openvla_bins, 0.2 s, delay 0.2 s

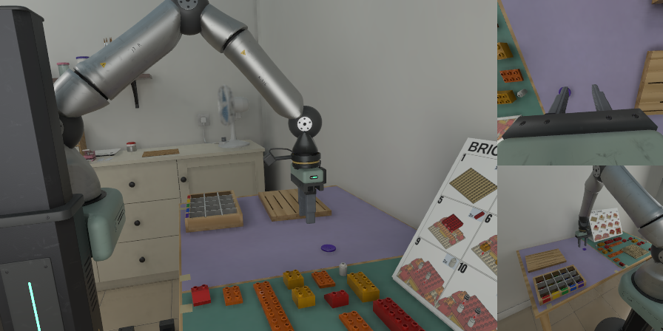R 142 119 823, 5 98 20, -15 -20 97, 45. Base. Camera 369, -6 -98 -21

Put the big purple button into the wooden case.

136 137 122 128 128 128 103 128 128 128
